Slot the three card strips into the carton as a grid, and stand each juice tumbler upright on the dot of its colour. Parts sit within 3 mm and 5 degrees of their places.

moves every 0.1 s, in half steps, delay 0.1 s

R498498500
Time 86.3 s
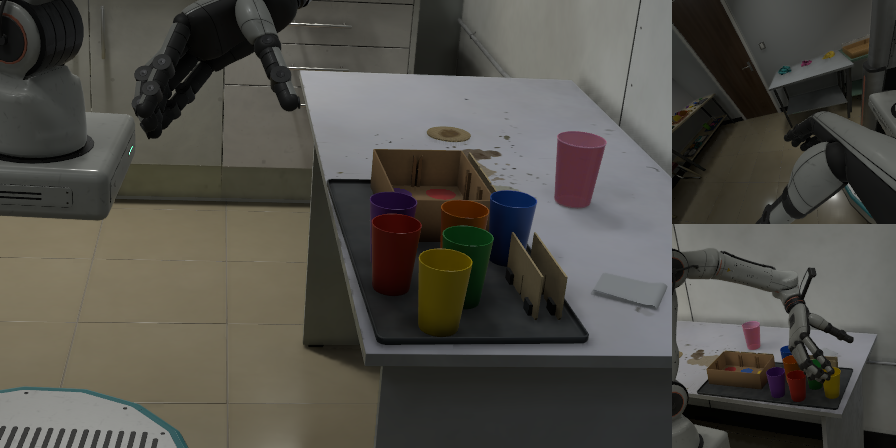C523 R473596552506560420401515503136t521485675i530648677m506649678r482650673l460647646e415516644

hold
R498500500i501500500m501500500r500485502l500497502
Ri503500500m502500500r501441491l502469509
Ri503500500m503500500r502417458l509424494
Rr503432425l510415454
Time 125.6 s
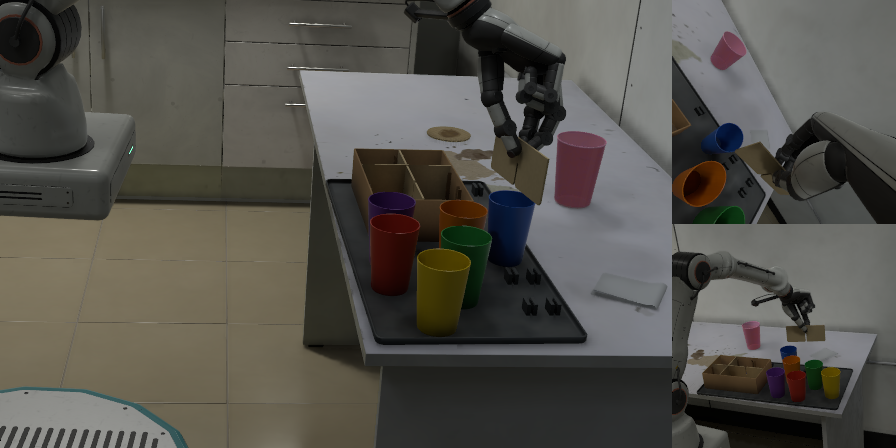C523 R575627630512593465594501535000t521555676i534575678m509576678r486560580l469560573e442527647

R463498554502462504500
R465502552502464502500
R465508552504464502500
R465512552504462504500
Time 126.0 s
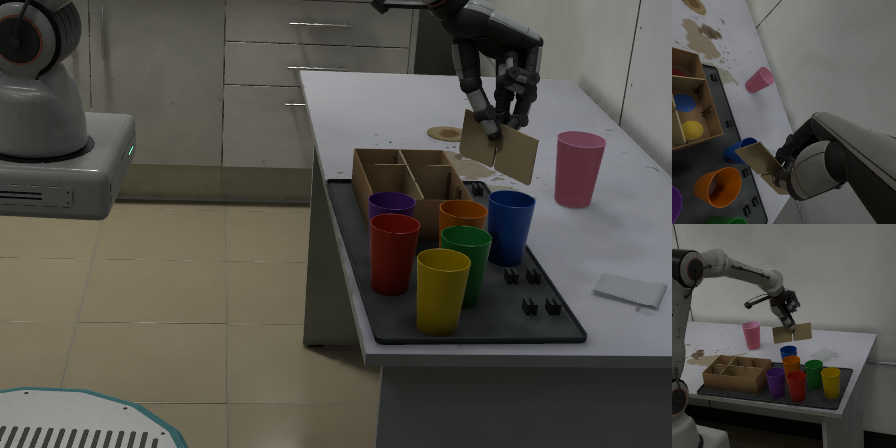C523 R568626642520593470581502559000t521555676i534575678m509576678r485561580l469560573e436524648

R465516552504462504500
R465516552502462504500
R465518550502462504500
R465520550502462504500
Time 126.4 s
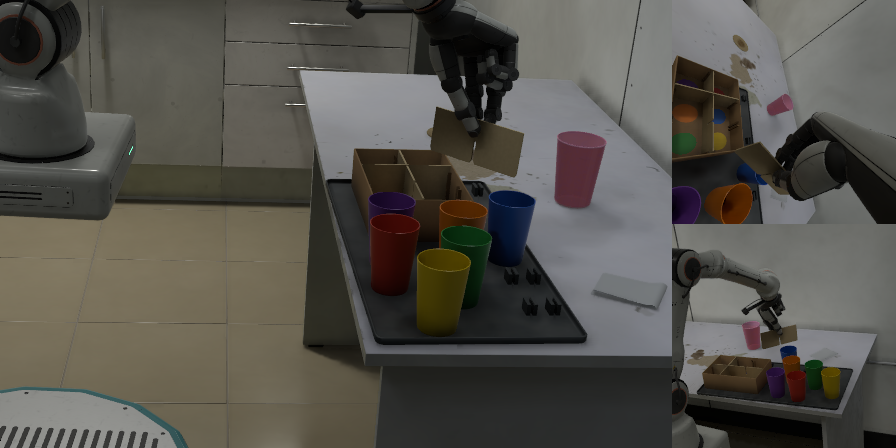C523 R561629653526594477561502579000t521555676i534575678m509576678r485561580l469560573e434523648

R465520552504462504500
R465520552504462504500
R467522550502462502500
R465524550502462504500
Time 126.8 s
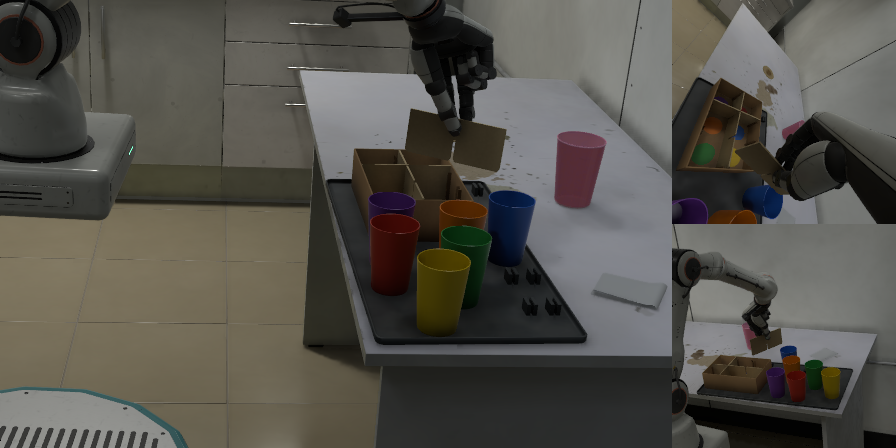C523 R554633665530594487536501593000t521555676i534575678m509576678r485561580l469560573e435523649

R465526550502464504500
R467526550502464504500
R467528550502464504500
R469530546502466504500
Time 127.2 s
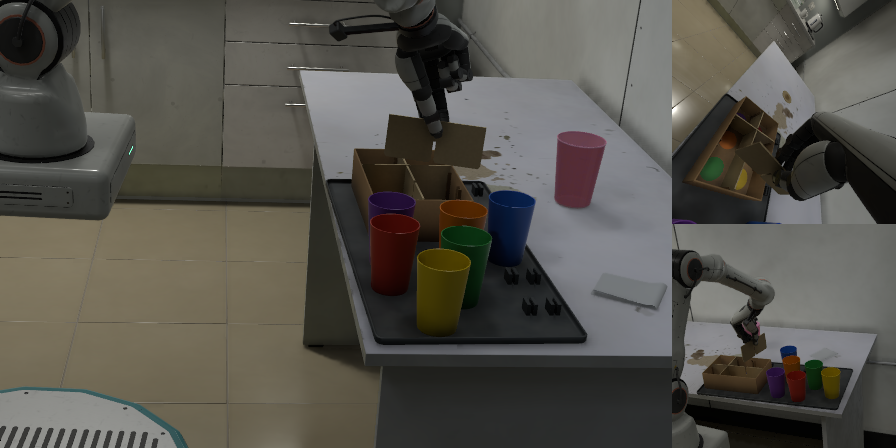C523 R548638676532595496510501600000t521555676i534575678m509576678r485561580l469560573e439525650

R475530535500474502500
R484526522500482502500
R493514509
hold
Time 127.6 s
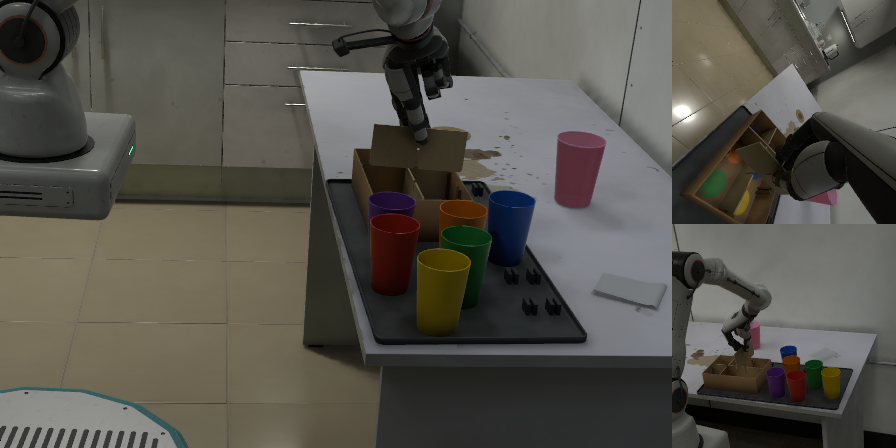C523 R543644685531595503490501599000t521555676i534575678m509576678r485561580l469560573e443527652

hold
hold
R498506498506500501500t501512496i499494498m499496498
R500514496510502501500t501515495i498492497m499494497
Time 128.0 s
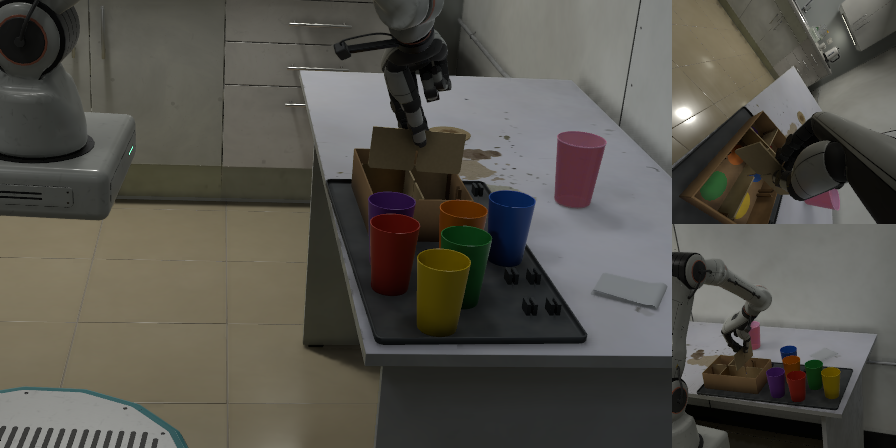C523 R543645685530595504489500599000t521555676i534575678m509576678r485561580l469560573e444528652

R502522496508502499500
R502522498
R502516498502500498500t502514495
R502506498502500496500
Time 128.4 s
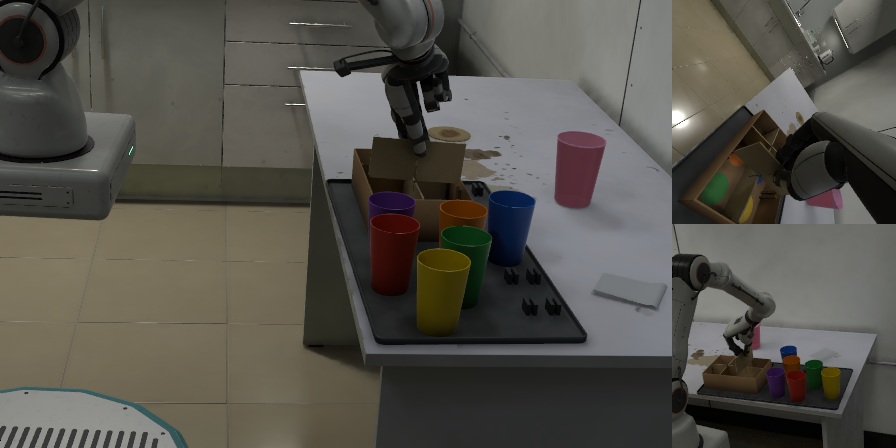C523 R543650685530595508490495599000t521556676i534574678m509576678r485561580l469560573e447530650

R498502498501500494500
R494502499501500494500
R492504499501500494500
R494506499499500494500
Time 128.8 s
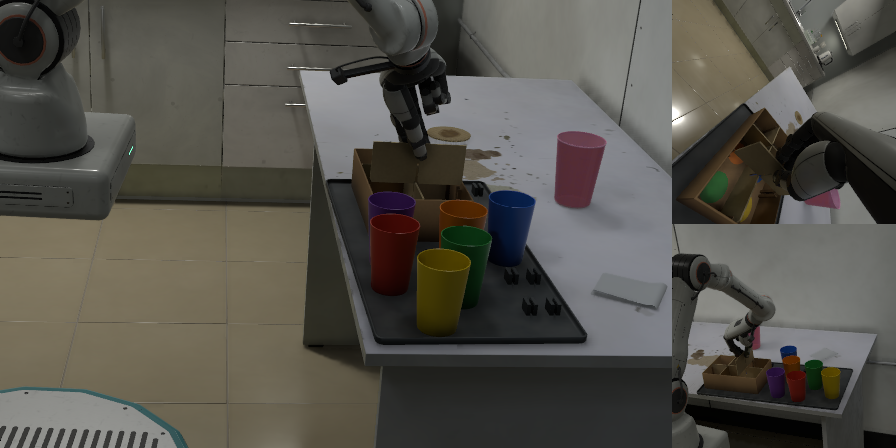C523 R543651685534594509489494599000t521556676i534574678m509576678r485561580l469560573e447530650

R496510500500500496500
R496514500
R498516498
R498516498
